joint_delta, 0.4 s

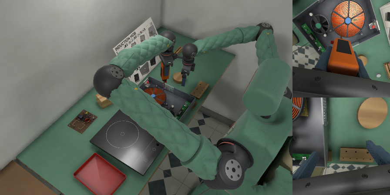R joints 90 65 -89 131 -90 91 44, 578 -278 133, 0 0 -100, 39 -92 0, 110. L joints 123 16 -109 108 -62 73 136, 626 -123 271, -1 0 -100, 81 -59 -1, 42. Torso joints 586. Base. Camera 1 787 1289, 42 -51 -75, -76 -64 0

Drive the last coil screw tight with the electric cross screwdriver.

R500499500500500500501501 L458440494367491518411490 B500500500
